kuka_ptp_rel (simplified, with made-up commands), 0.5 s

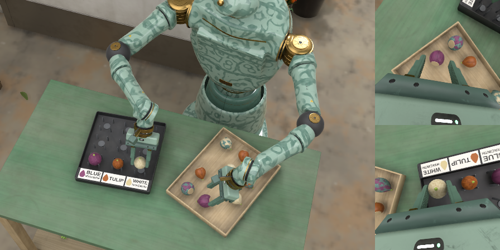R joints 98 27 -80 82 -143 84 17, 705 -114 70, 51 13 -85, 26 -97 1, 43. L joints 103 33 -83 63 -99 78 -58, 712 172 85, 25 -46 -85, -88 -47 -1, 57. Torso joints 184. Base. Camera 1446 366 1739, -49 -20 -85, -43 90 3

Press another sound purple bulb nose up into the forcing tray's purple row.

R: PTP_REL {A1 -3.89, A2 -0.30, A3 -0.74, A4 -0.73, A5 -2.48, A6 -3.82, A7 2.04}
R: GRIP(33.1)
L: PTP_REL {A1 -3.32, A2 -2.40, A3 0.01, A4 -2.68, A5 0.18, A6 -2.97, A7 -1.22}
